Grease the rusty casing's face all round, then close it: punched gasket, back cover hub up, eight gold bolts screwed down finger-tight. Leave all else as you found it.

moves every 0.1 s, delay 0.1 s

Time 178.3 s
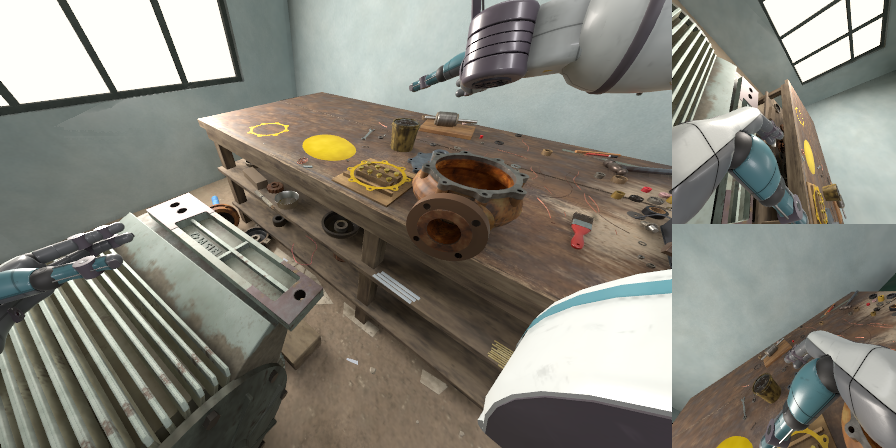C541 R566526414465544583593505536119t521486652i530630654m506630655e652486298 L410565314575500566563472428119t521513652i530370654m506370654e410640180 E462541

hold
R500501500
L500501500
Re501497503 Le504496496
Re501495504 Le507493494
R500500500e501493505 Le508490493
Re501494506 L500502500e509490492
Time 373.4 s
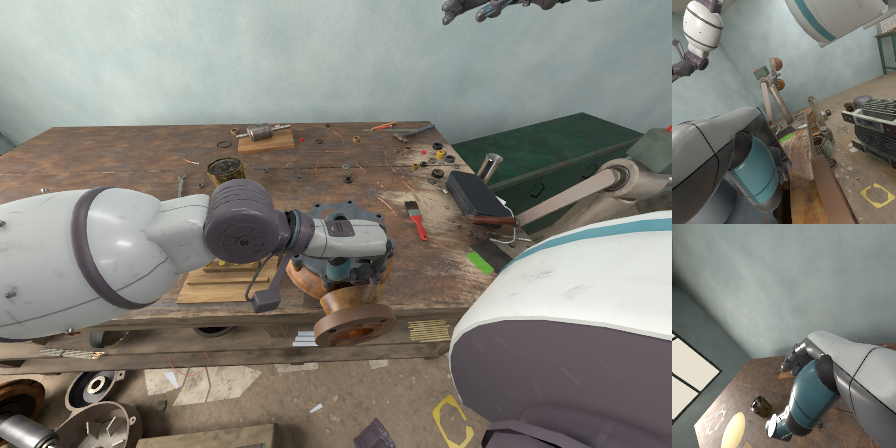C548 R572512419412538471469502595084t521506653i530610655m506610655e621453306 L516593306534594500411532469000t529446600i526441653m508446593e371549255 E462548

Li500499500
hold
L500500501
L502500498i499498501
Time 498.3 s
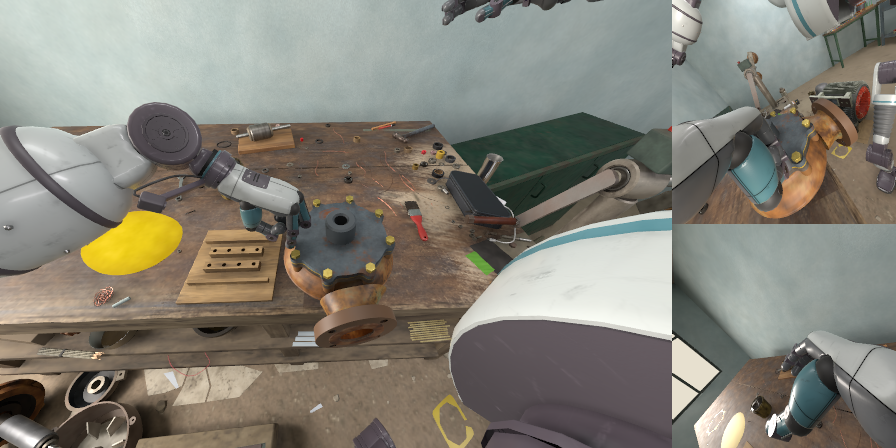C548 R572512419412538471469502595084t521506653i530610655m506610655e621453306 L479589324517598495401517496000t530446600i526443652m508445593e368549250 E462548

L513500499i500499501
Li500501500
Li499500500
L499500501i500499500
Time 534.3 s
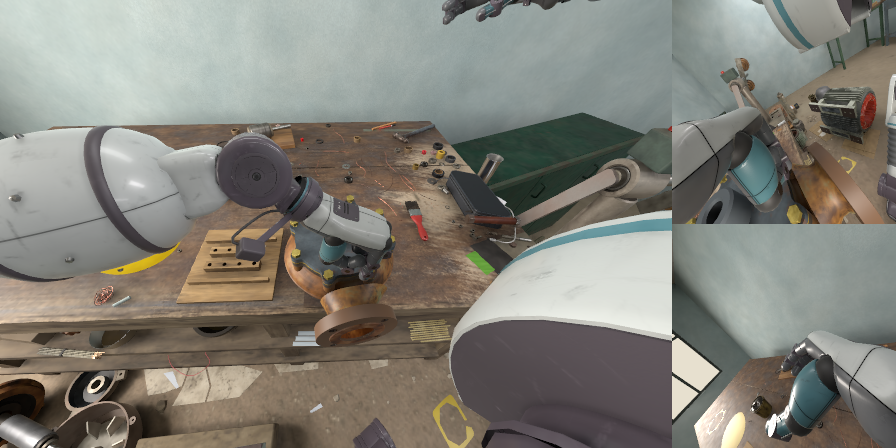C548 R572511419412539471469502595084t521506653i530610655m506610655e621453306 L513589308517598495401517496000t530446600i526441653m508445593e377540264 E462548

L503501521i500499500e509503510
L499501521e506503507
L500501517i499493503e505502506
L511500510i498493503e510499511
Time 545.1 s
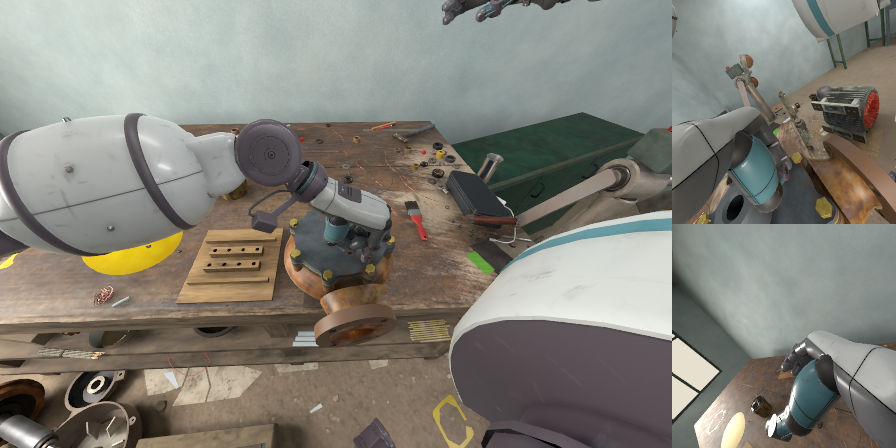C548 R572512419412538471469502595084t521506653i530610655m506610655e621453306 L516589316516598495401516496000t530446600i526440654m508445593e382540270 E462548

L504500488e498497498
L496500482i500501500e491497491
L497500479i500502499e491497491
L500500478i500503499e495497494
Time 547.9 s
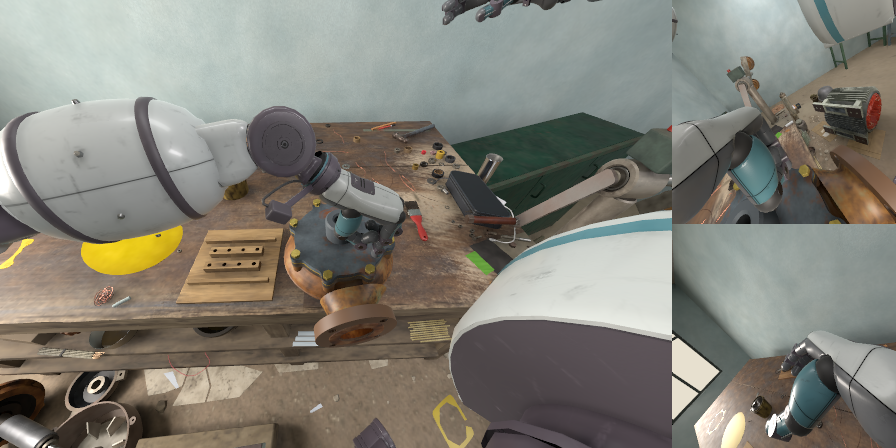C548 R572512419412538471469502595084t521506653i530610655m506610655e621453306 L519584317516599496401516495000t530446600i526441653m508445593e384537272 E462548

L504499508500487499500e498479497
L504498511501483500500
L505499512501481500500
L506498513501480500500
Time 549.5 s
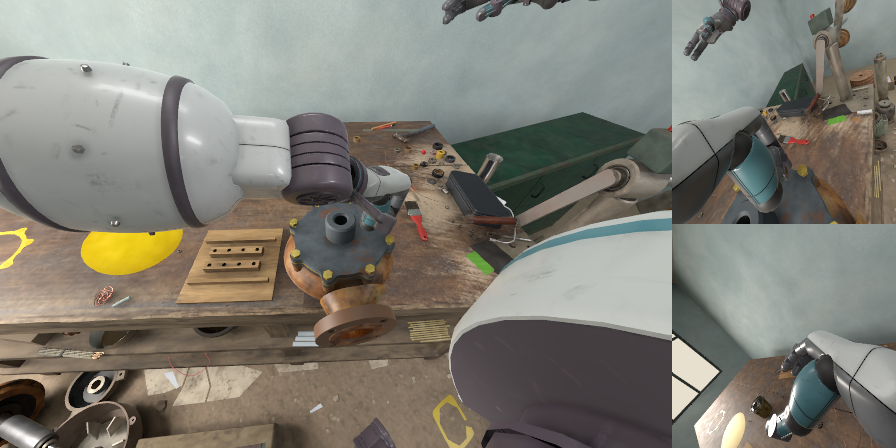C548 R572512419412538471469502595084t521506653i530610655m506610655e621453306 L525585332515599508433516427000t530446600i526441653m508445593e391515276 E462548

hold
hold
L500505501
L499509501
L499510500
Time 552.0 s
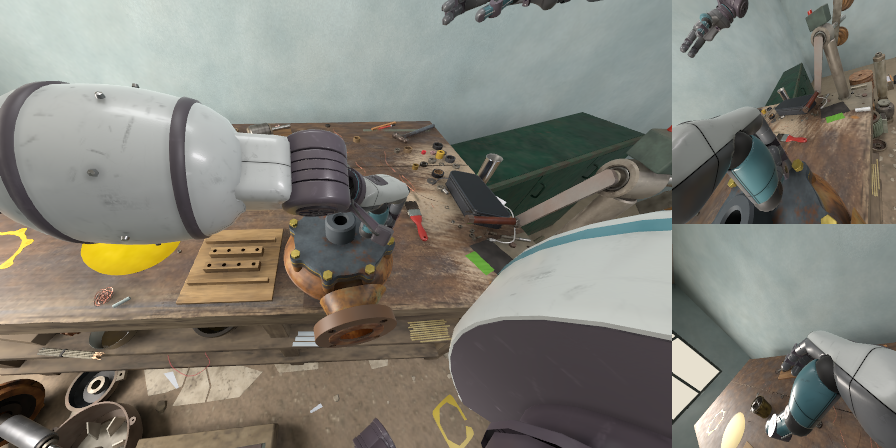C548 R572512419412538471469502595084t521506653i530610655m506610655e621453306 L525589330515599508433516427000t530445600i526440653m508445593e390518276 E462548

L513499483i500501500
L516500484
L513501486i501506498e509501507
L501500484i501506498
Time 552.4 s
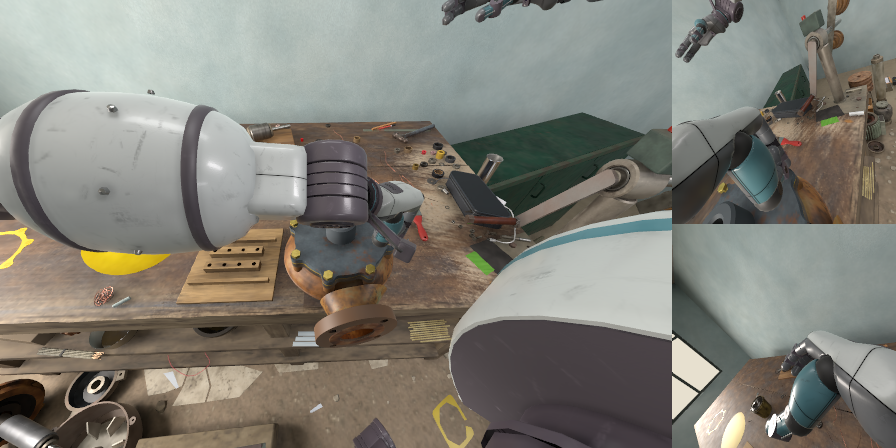C548 R572512419412538471469502595084t521506653i530610655m506610655e621453306 L531589325515598508433516427000t530446600i526440654m508445593e394520279 E462548

L488500483i500501500
L484500493i500499500
L488500506i500499500
L490500514i500501500
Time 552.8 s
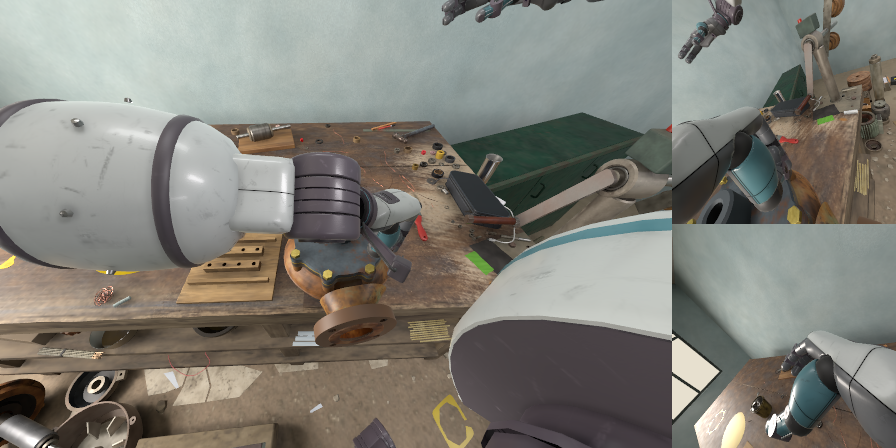C548 R572511419412539471469502595084t521506653i530610655m506610655e622453306 L527589322515598509433517428000t530446600i526442653m508445593e390520276 E462548

L487501516i499498501
L485500515i499496502e493491491
L487500513i499493503e494493493
L500500516i499493502
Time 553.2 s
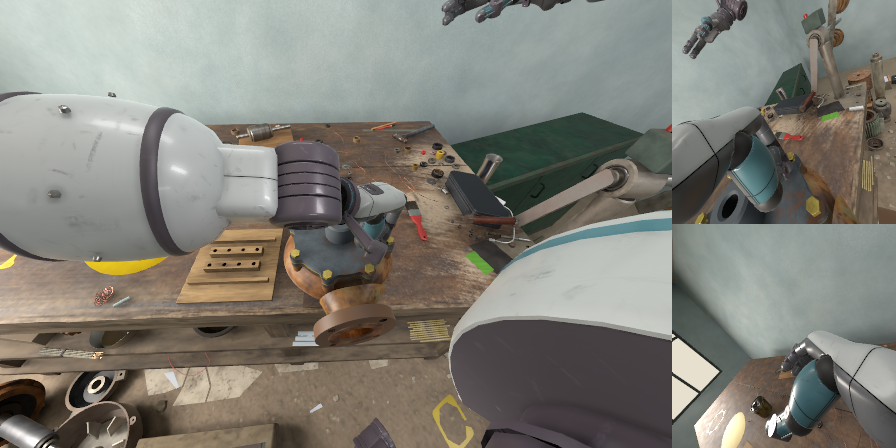C548 R572512419412538471469502595084t521506653i530610655m506610655e621454306 L521589327515598509433517428000t530446600i526441653m508445593e387518273 E462548

L512501517i500498501
L515500508i500501500
L511500495
L511500485
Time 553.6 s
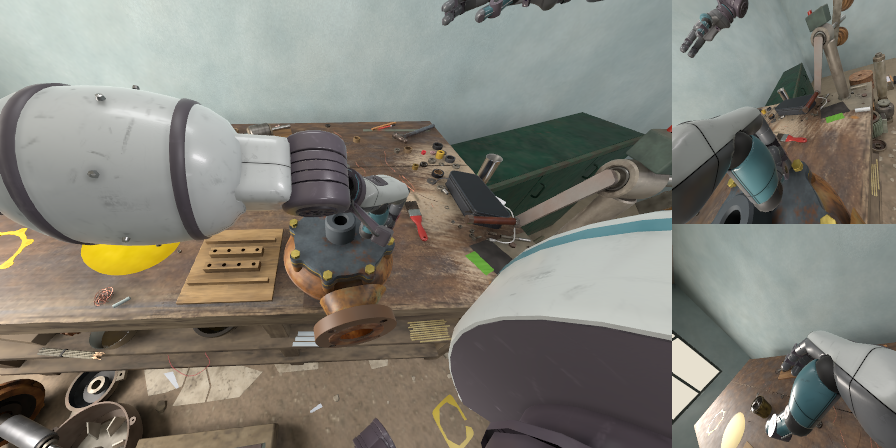C548 R572512419412538471469502595084t521506653i530610655m506610655e621453306 L525589330515599508433516427000t530446600i526440654m508445593e390519276 E462548

L513499483e508501507
L517499484
L513500486
L501500484i501507498
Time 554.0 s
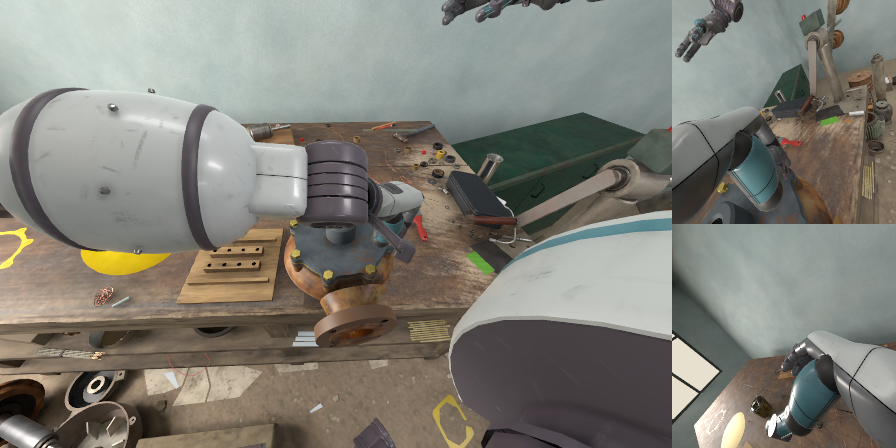C548 R572512419412538471469502595084t521506653i530610655m506610655e621453306 L531589325515599508433516427000t530446600i526440654m508445593e394520279 E462548

L487500483i500502499
L484500493i500501500
L488500506i500499500
L490500514e497493495
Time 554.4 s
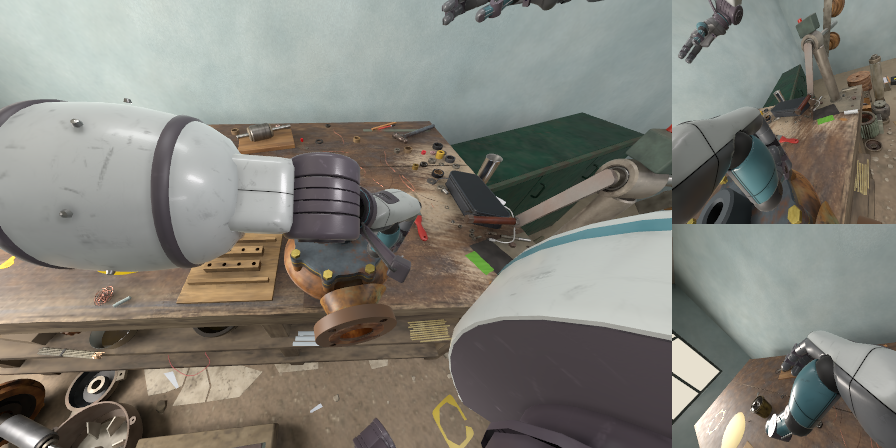C548 R572511419412539471469502595084t521506653i530610655m506610655e622453306 L527589322515598509433517428000t530446600i526442653m508445593e390520276 E462548

L488500516e495491493
L485500515
L487500512i499493503
L499500515i498492503
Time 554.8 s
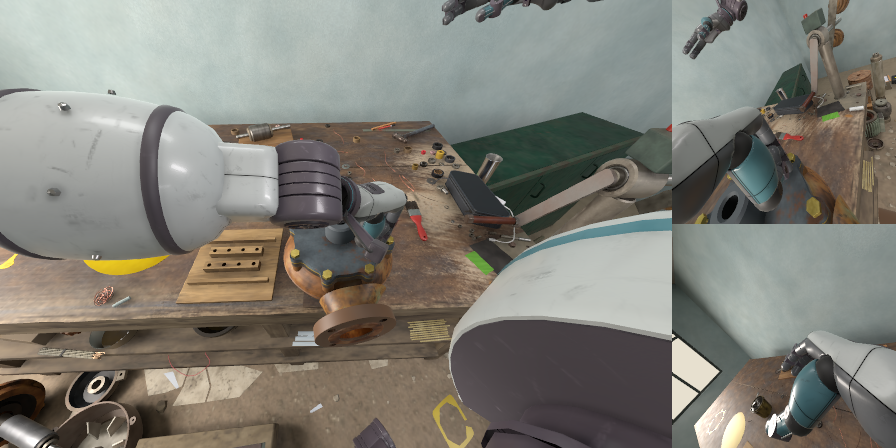C548 R572512419412538471469502595084t521506653i530610655m506610655e621453306 L521589327515598509433517428000t530445600i526442653m508445593e387518273 E462548

L512501518i499498501
L516501508
L512500495i500501500
L510499485e505499504
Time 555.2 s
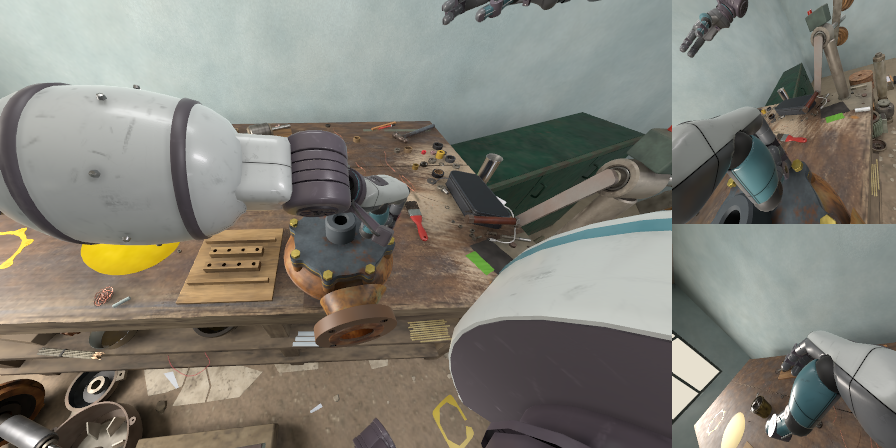C548 R572512419412538471469502595084t521506653i530610655m506610655e621453305 L526589330515599508433516427000t530445600i526439654m508445593e390519276 E462548

L513499483e508501507
L515499484
L513500487i501506498
L500500485i501507498
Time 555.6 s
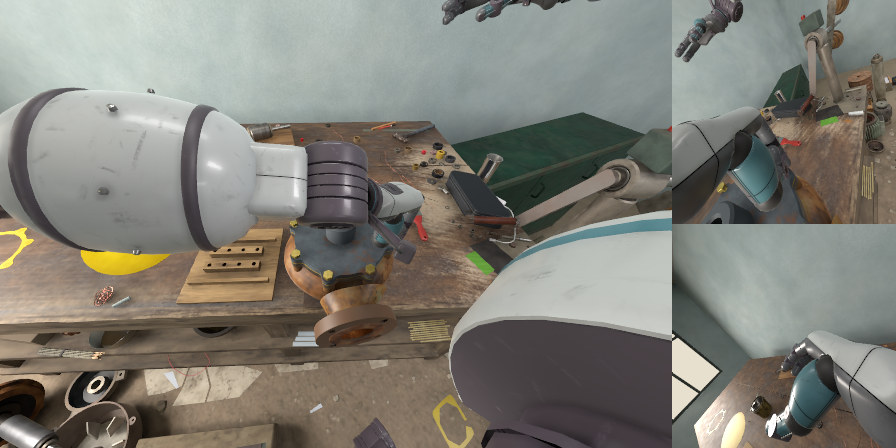C548 R572512419412538471469502595084t521506653i530610655m506610655e621453306 L531589325515598509433516427000t530445600i525439654m508445593e394519279 E462548

L488500484
L485500493i500501500
L489500506
L490500514e497492495
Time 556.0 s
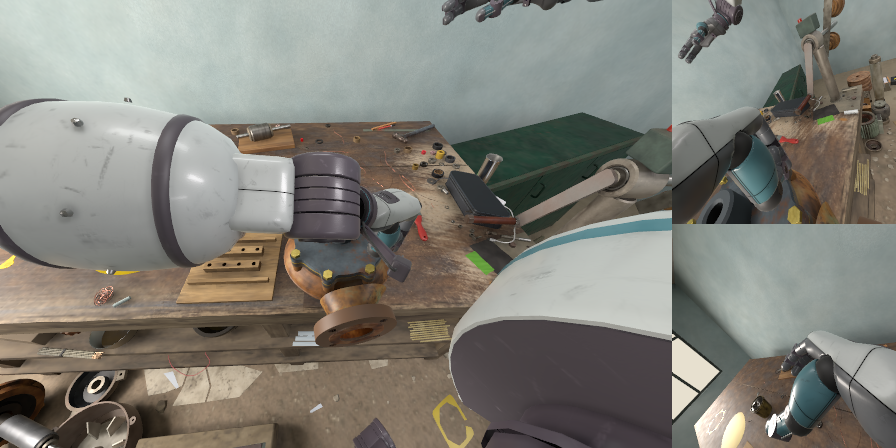C548 R572511419412539471469502595084t521506653i530610655m506610655e621453306 L527589322515598509433517428000t530446600i526441653m508445593e390520276 E462548

L487500517i500499500
L484501516
L487501514
L499501517i499496501
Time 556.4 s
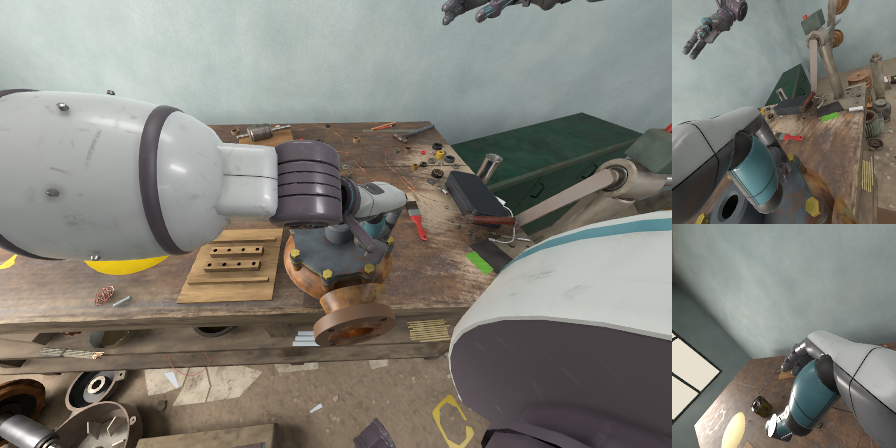C548 R572512419412538471469502595084t521506653i530610655m506610655e621453306 L521589327515598509433517428000t530447600i526442653m508445593e387518273 E462548

L512501519i499497501
L514500513
L507500505i500498501
Li500501500
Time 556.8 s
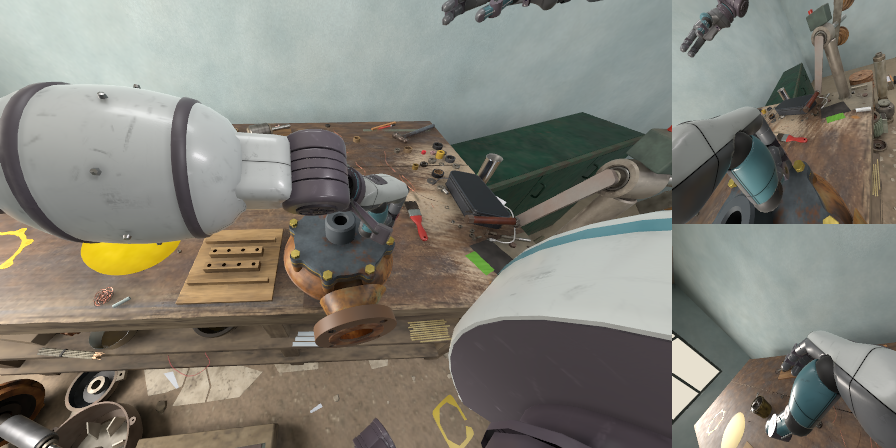C548 R572512419412538471469502595084t521506653i530610655m506610655e621453306 L525589332515599508433516427000t530446600i526439654m508445593e390518276 E462548

Li500501500
L499500500500500500500
hold
hold
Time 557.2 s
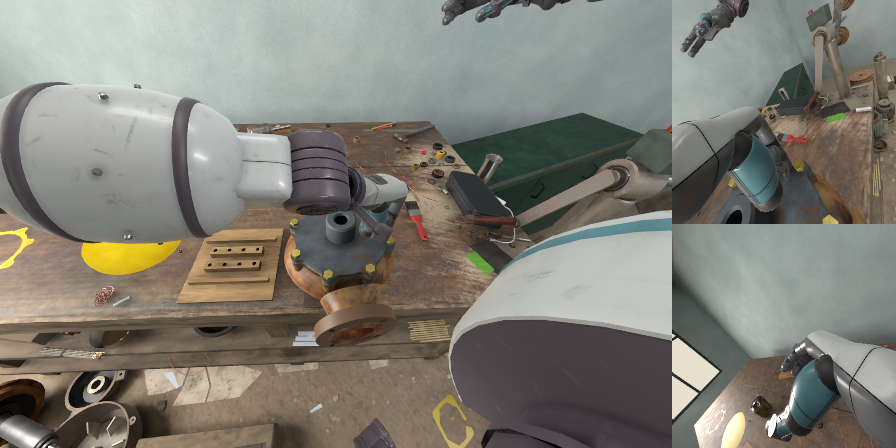C548 R572512419412538471469502595084t521506653i530610655m506610655e621453306 L525589332515598508433516427000t530446600i526440654m508445593e391518277 E462548

L502500494i500501500
L505500488e501499501
L509499484i500501500e505501504
L514499484e508501507
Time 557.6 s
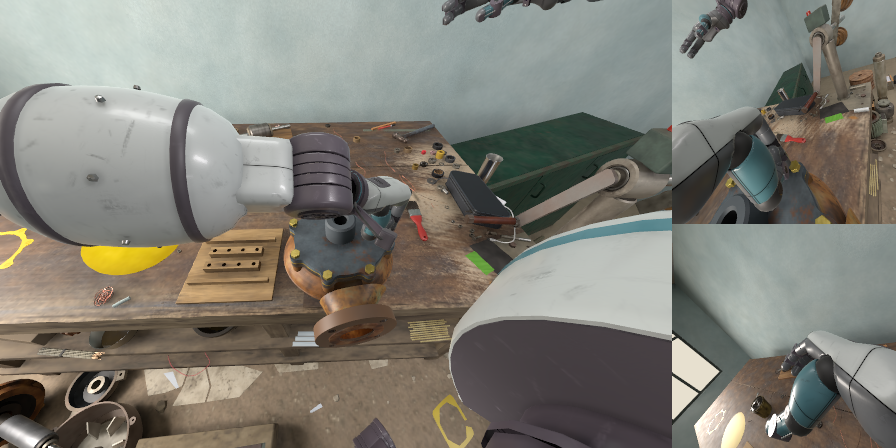C548 R572512419412538471469502595084t521506653i530610655m506610655e621453306 L526588329515599509433516427000t530446600i525436655m508445593e391518277 E462548

L518500484e509504509
L515500486i502509497e507501507
L501500484i501505498
L487499484i500502499
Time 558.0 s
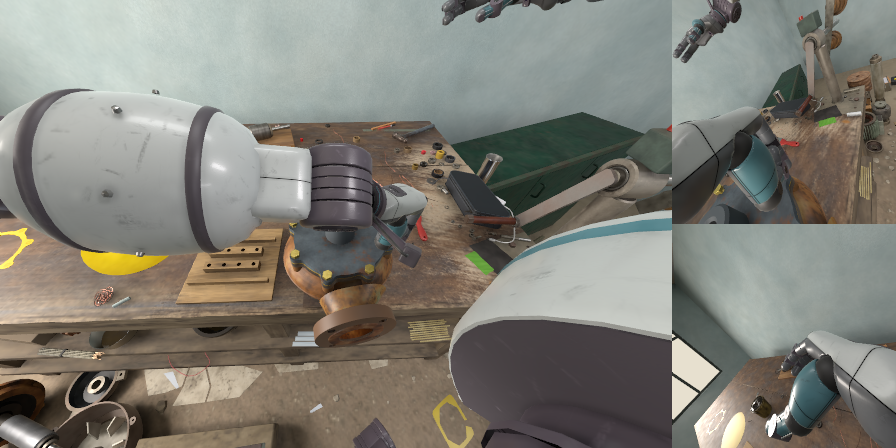C548 R571512419412538471469501595084t521506653i530610655m506610655e621454306 L531589323515599508433516428000t530445600i526441653m508445593e393519279 E462548

L484501493i500499501
L488500506
L490501514
L487500516
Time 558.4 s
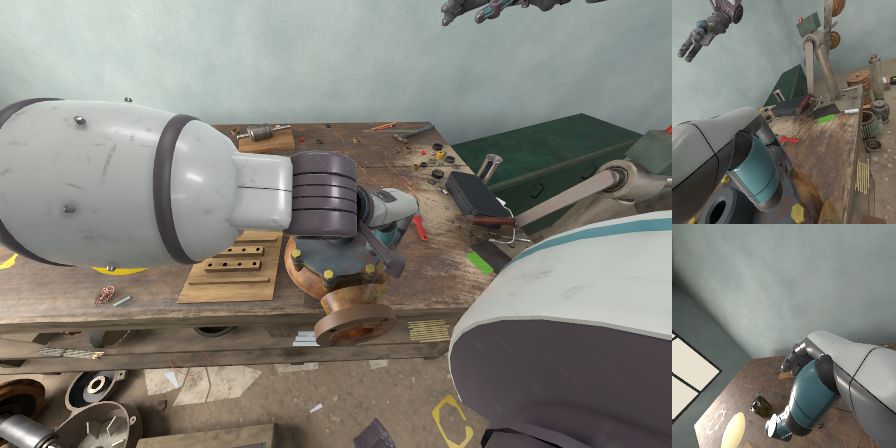C548 R571512419412538471469502595084t521506653i530610655m506610655e621454306 L526589323515599508433516428000t530446600i527444652m508445593e390520276 E462548

L485500515e492492491
L487501513i498494502
L500501516i498493502
L512501518i499498501
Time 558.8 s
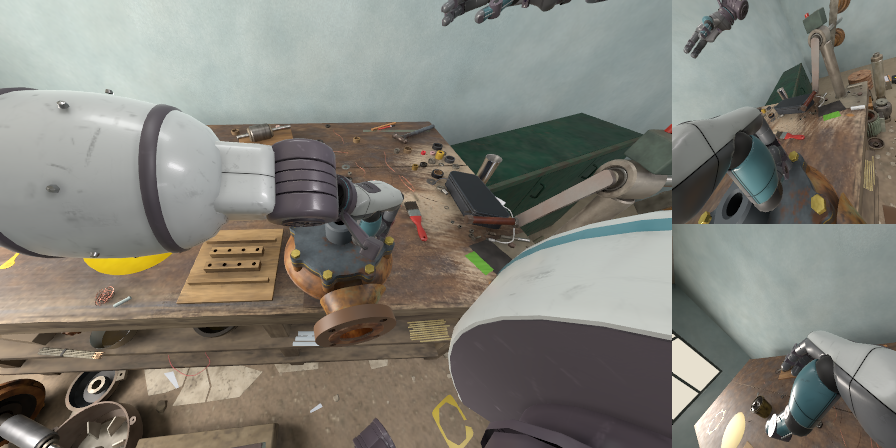C548 R571512419412538471469502595084t521506653i530610655m506610655e621454306 L522589329515598508433516427000t530446600i526440654m508445593e388518274 E462548

L516500508
L511500495i500502500
L510500485i500501500
L513499483e507503507
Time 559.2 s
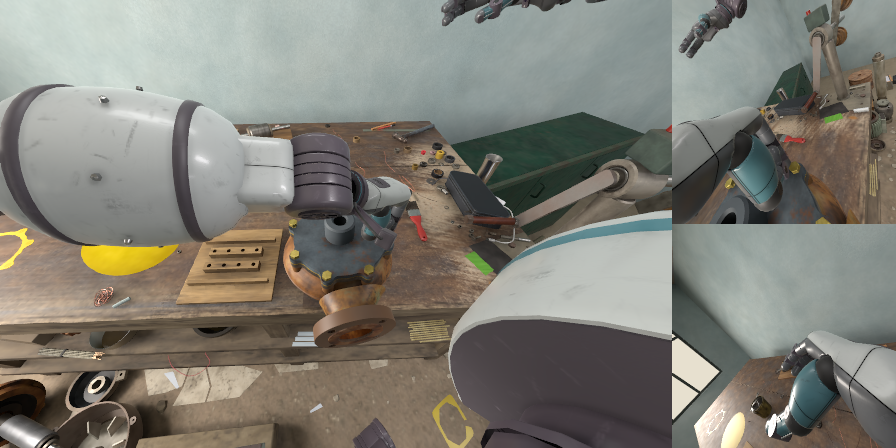C548 R572512419412538471469502595084t521506653i530610655m506610655e621454306 L526589329515599508433516427000t530445600i525436655m508445593e391519277 E462548

L516500484i501505498e510502509
L513500487i501506498e509500507
L501499485i501505499
L488499483i500503499
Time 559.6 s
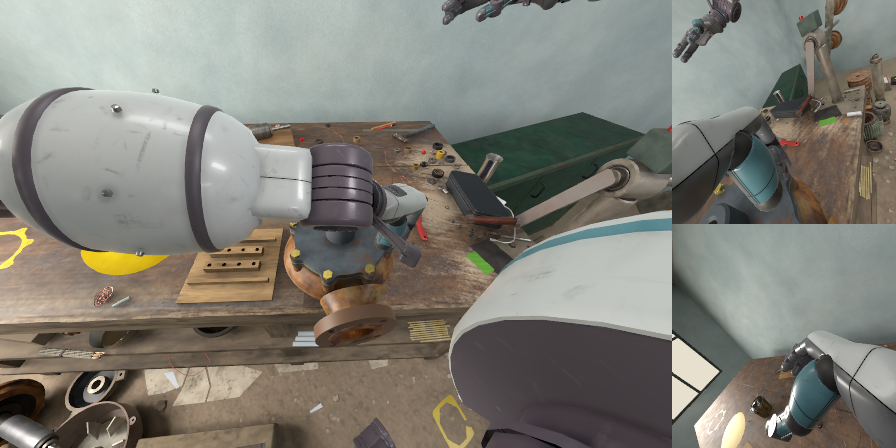C548 R572512419412538471469502595084t521506653i530610655m506610655e621453306 L531589323515599508433516427000t530445600i526439654m508445593e393519279 E462548

L484500493i500502500
L488500506
L490501514i500501500
L487500517i500499500
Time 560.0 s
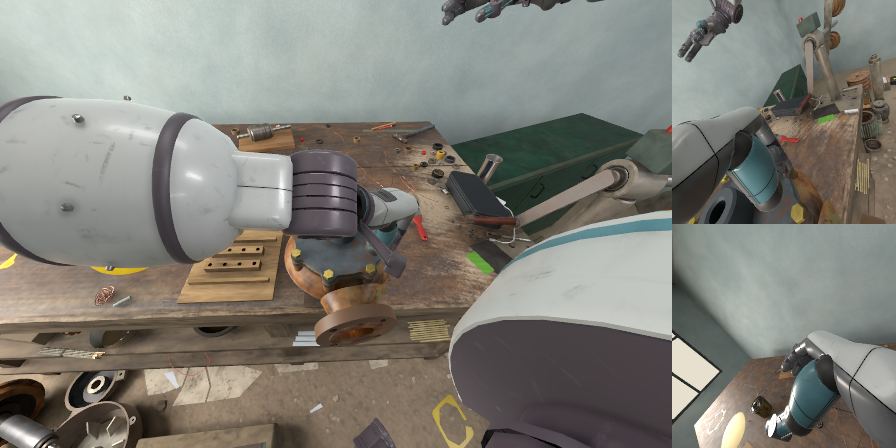C548 R572512419412539471469502595084t521506653i530610655m506610655e621453306 L526589323515598508433516428000t530446600i526443653m508445593e390519276 E462548

L485500516e492492491
L487501513i499496502
L500501515
L512501517
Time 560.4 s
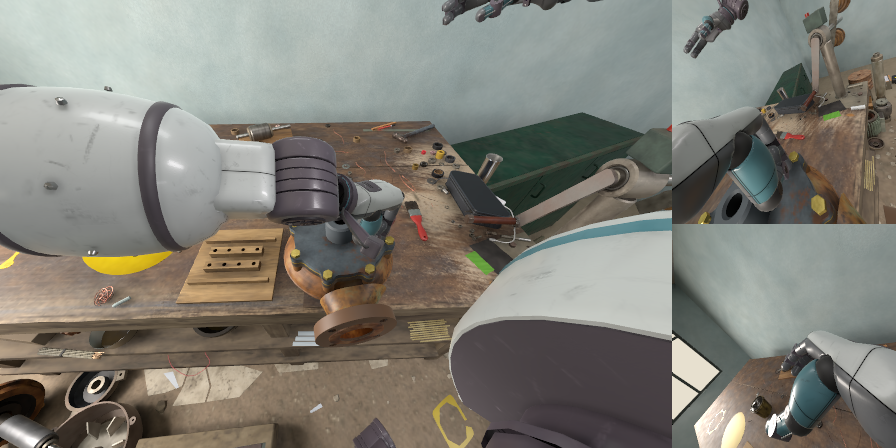C548 R572512419412538471469502595084t521506653i530610655m506610655e621453306 L522589329515598508433516427000t530445600i526441653m508445593e388517274 E462548

L515500507i500499501
L511500495
L511500485i500501500
L513500483i500501500e508501507
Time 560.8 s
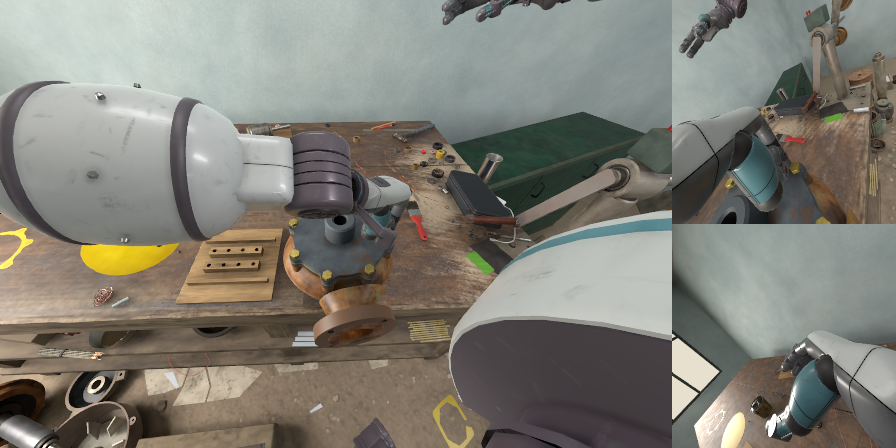C548 R572512419412538471469502595084t521506653i530610655m506610655e621453306 L526589329515599508433516427000t530445600i525436655m508445593e391518277 E462548

L516500484i501505499e511501509
L513499487i501506498
L501499485i501506498
L488499484
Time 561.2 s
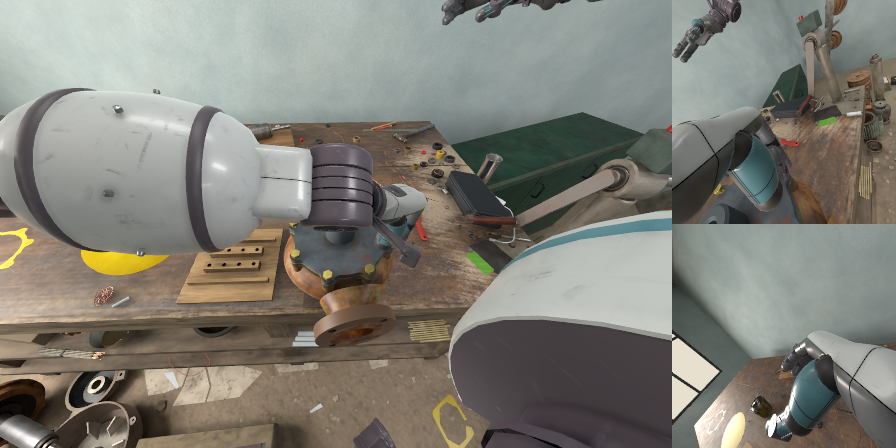C548 R572512419412538471469502595084t521506653i530610655m506610655e621453306 L531589323515599508433516427000t530445600i526440654m508445593e393519279 E462548

L484500493
L488501505
L489501514e494495494
L487500516e493492492
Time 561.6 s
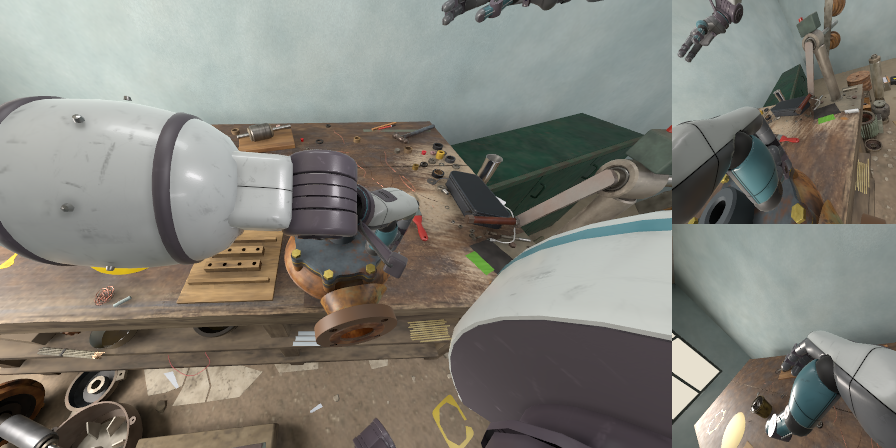C548 R572511419412539471469502595084t521506653i530610655m506610655e621453306 L526589323515598508433516428000t530445600i527445652m508445593e390519276 E462548

L485500515i499496502e492493491
L488500512
L500502515i499494502
L512501517
